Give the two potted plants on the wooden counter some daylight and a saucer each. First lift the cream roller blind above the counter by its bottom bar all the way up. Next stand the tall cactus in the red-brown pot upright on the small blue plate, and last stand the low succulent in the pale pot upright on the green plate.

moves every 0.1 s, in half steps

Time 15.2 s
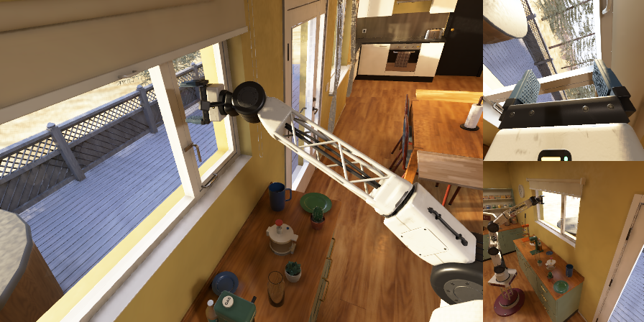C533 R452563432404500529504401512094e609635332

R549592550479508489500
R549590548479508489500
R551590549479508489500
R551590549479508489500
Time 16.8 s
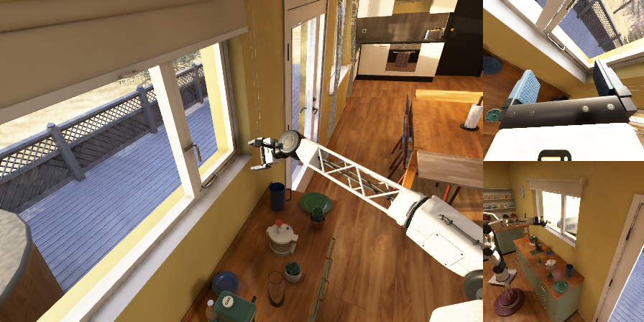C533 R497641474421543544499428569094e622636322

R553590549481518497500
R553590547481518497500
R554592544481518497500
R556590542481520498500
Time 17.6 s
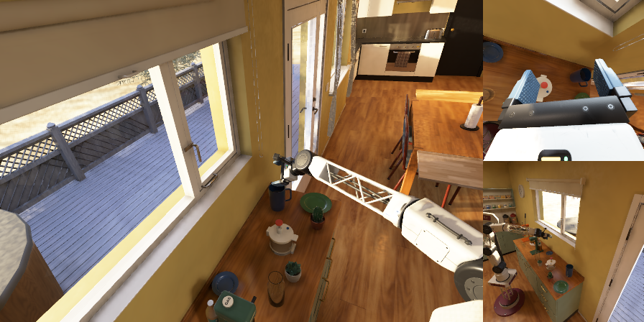C533 R520677491434556550519448583094e621637326

R567588521487522507500
R570588518487522507500
R571586513490522509500
R571584513490522509500
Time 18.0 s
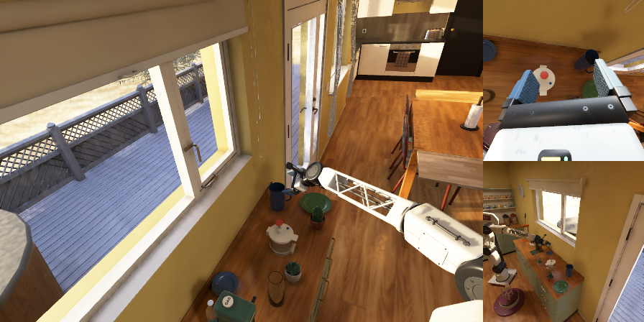C533 R536699496439557555536458583094e622638325

R571586513490522509500
R571588513490522509500
R571586513492522508500
R571586513492522508500
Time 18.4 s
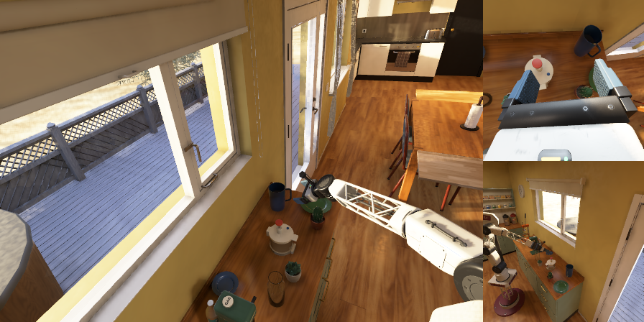C533 R552717499445558560552467579094e622640326

R571586513492522510500
R571588513490522511500
R571586513490524511500
R571586513492524508500
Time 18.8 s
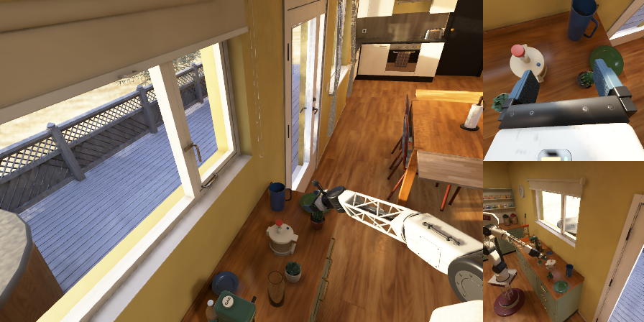C533 R567736502450558565567477571094e622643330

R573586513492522508500
R571588511492522510500
R567588512495522512500
R555592513497522511500
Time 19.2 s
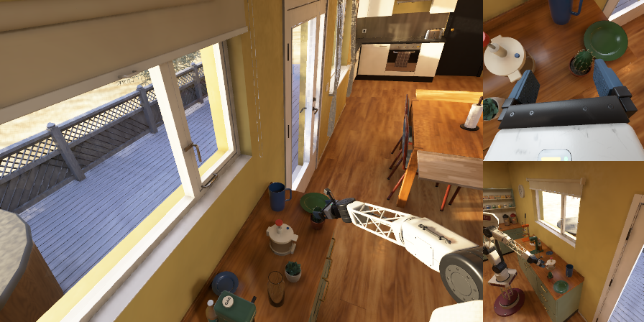C533 R582755504457558569579487560094e622648335

R539596515497522511500
R524596515499522513500
R514594515501520512500
R505592513503520512500
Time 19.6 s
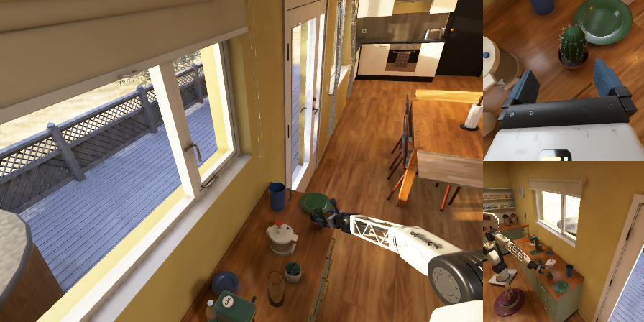C533 R588775508463555575588495547094e621661341

R501584512503518512500
R498564509502512510500
R498542507501508506500
R499520502
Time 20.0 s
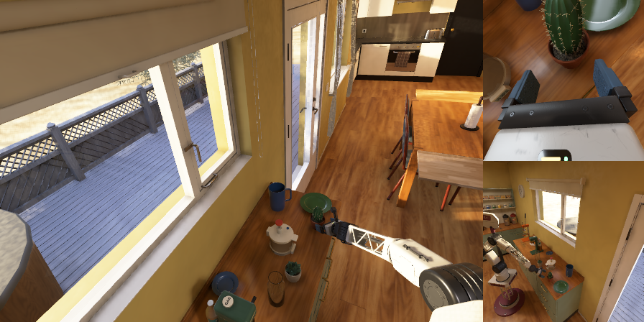C533 R589790510467552579593501538094e621676342

R498506500502502501500
hold
hold
hold
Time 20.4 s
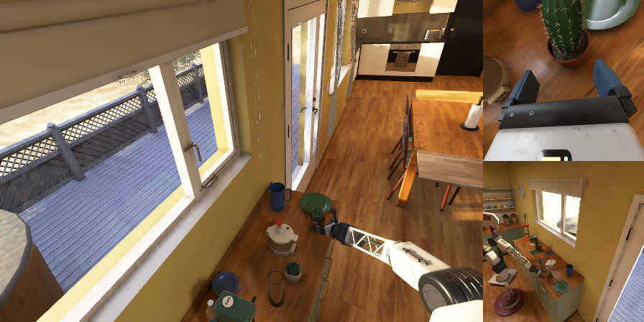C533 R588790510467551580593501537094e621678341

R499502515500500498500
R497506532
R496512542500500498500
R494514543
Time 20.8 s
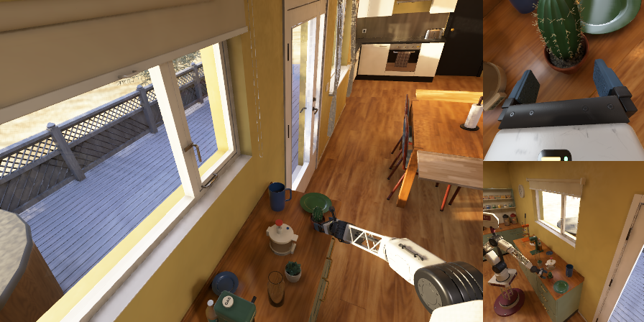C533 R588792516468551580593500537094e620679347

R491516539
R490516535502500500500
R489518531
R489518530
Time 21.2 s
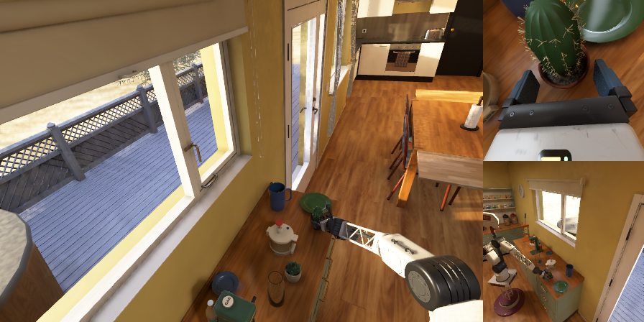C533 R586795523468551580593500537094e619683355

R490518525
R491514521
R492508518
R495510514
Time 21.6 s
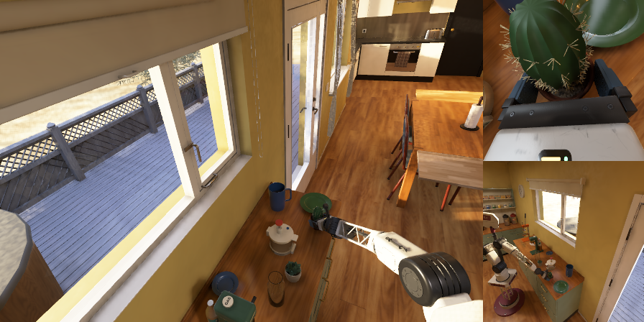C533 R584798528468551580593500537094e618686360

R498506509
hold
hold
R500500500500500500460
R500500500500500500460
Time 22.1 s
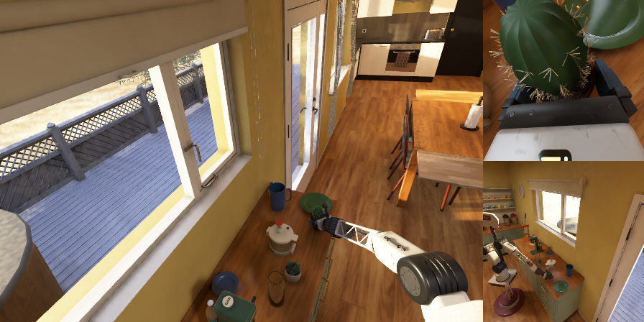C533 R584799529468551580593500537094e618687361

R500500500500500500460
hold
R500500500500500500490
R500500500500500500490
R500500500500500500490
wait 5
R500480498500498500500
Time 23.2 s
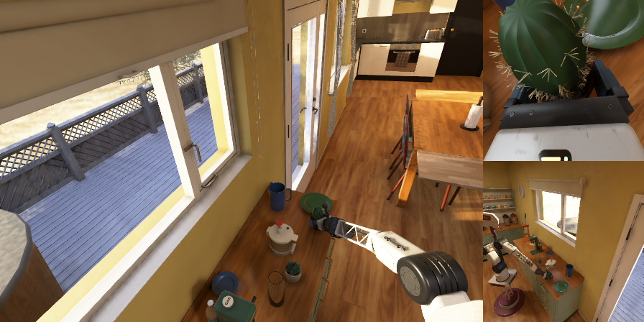C533 R584799529468551580593500537089e618687361

R500458498500496500500
R498430500500494500500
R498412500500492500500
R496396499500488500500
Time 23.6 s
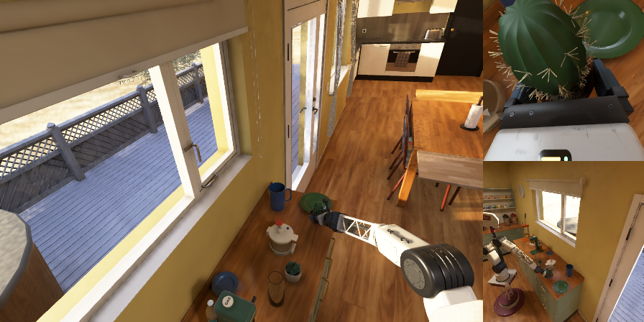C533 R583786529465551578591500541089e618675360

R493392496500486500500
R485390487500484500500
R476394477500482500500
R464400463500478500500
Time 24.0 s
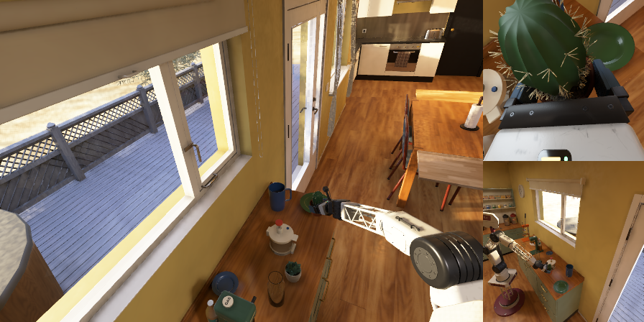C533 R580764526456551574586500551089e619658356

R453412450500476500500
R442430438500472500500
R433450428500470500500
R429468421500470502500
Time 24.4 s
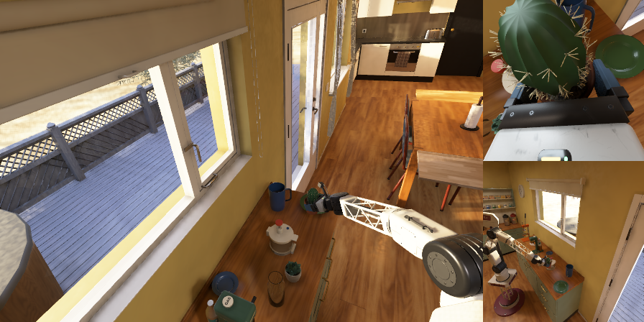C533 R568750513443552564575499567089e620650345

R426480415500472502500
R423494414500472500500
R421500414500472500500
R422506418500472500500
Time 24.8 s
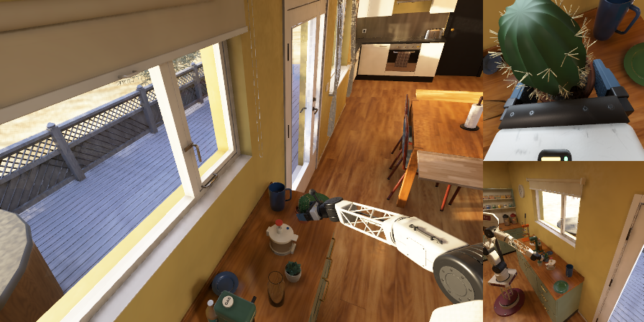C533 R552748495431552551560499580089e620649336

R420506419500472500500
R417506422498470500500e499508480
R414506426499470502500e497508488
R412508429500470502500
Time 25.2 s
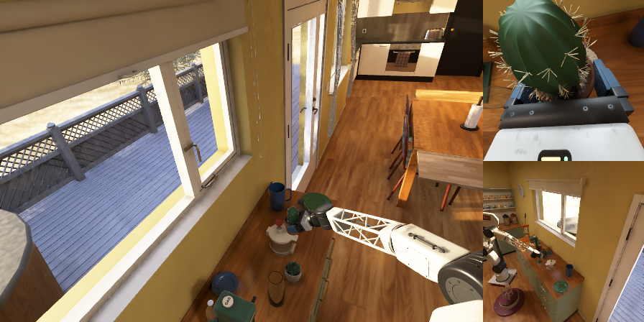C533 R535750479422552536542500591089e620649331

R409508432500470500500
R406508437500470500500
R403506441500470502500
R400506446500470502500
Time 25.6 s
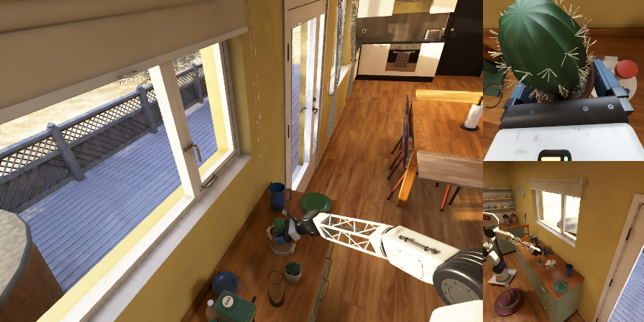C533 R515752465416552518521500598089e617650334

R399506449500468500500
R398508453500468500500
R397506459499470502500
R396508464499470502500
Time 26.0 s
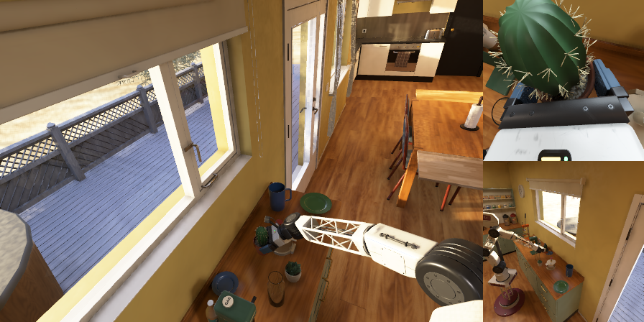C533 R493754455414552499499500600089e610651341

R395506466500468500500
R395506468500468500500
R395506468500470502500
R396512470500470502500
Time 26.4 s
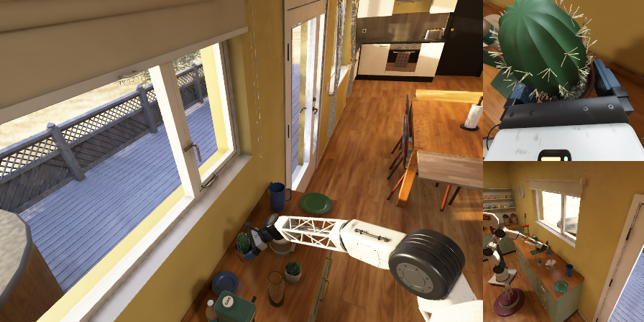C533 R471756448417552480477500597089e598654352

R400516471500470500500
R407530473498472500500
R418544475499474502500
R435562479500478502500
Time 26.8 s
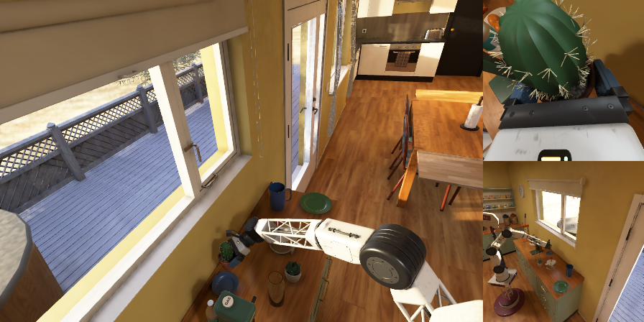C533 R451762442423552463457501590089e583659362

R451570485500482502500
R467578492500486500500e451542537
R483580496500490500500
R493578498500492500500
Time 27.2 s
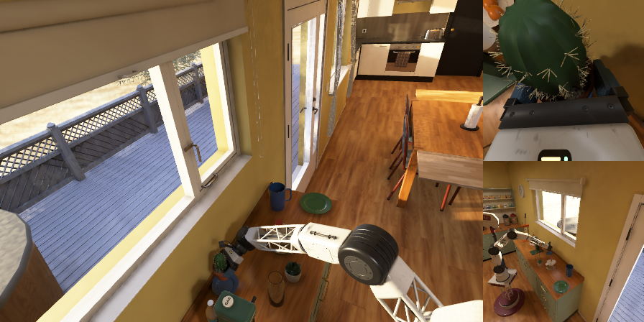C533 R443779440427551455447500585089e573667370

R500576498500494500500
R502560500
R502540500498498500500
R500522500
